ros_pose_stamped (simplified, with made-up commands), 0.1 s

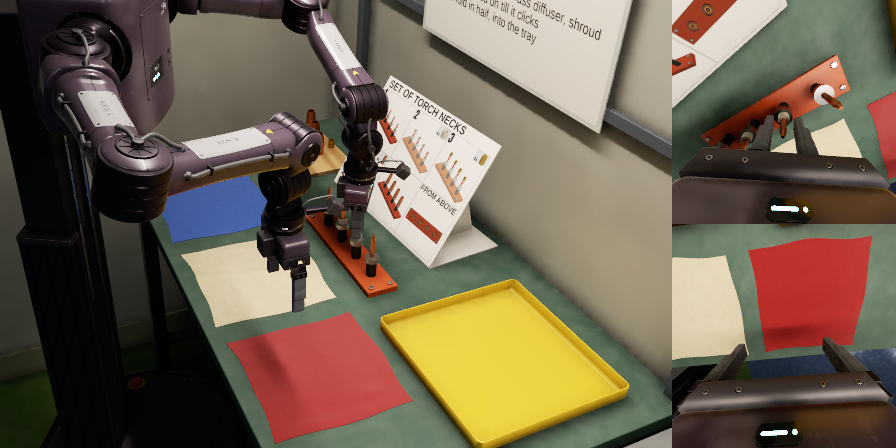R 400 -244 161, 0 0 -100, 49 -87 0, 110. L 511 61 89, 1 0 -100, -10 -100 0, 28. Base. Camera 550 -1287 970, -5 84 -54, 100 8 3
right_pose: {position: {x: 0.3999, y: -0.2440, z: 0.1606}, orientation: {x: -0.968, y: -0.251, z: -0.001, w: 0.001}}
right_gripper: {position: 0.1100}
left_pose: {position: {x: 0.5109, y: 0.0609, z: 0.0891}, orientation: {x: -0.999, y: 0.049, z: -0.002, w: 0.001}}
left_gripper: {position: 0.0284}
base: {forward: 0.0000, left: 0.0000, turn_left: 0.000}

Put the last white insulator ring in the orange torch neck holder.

right_pose: {position: {x: 0.3999, y: -0.2442, z: 0.1608}, orientation: {x: -0.968, y: -0.251, z: -0.001, w: 0.000}}
left_pose: {position: {x: 0.5105, y: 0.0624, z: 0.1244}, orientation: {x: -0.999, y: 0.049, z: -0.002, w: 0.001}}
